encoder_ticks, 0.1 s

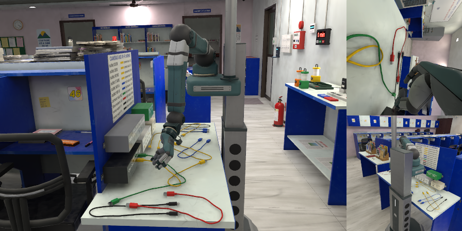R joints -72 67 106 -51 -61, 260 557 84, 66 34 -67, -45 89 1, 11, tips 17 29 106, 17 65 108, 6 44 74. Torso joints 797. Base. Camera 61 1572 546, 11 -96 -24, -99 -11 -3
1224,2806,3254,1472,1351,11,17,29,106,17,65,108,6,44,74,797,0,0,2048

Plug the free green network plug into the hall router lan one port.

1224,2797,3260,1475,1351,11,18,29,106,17,65,108,6,43,73,774,0,0,2048
